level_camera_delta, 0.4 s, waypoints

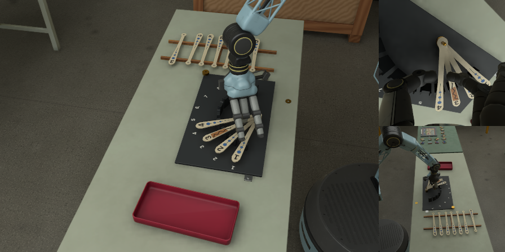R 132 964 990, 4 99 -14, 21 -15 -97, 20, tips 0 -23 158, 30 125 157, 0 20 160, -30 124 157. Camera 1008, -2 71 70, 100 4 0

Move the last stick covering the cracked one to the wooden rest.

R500504500500500500495t500503500i500501500m500496500r500500500
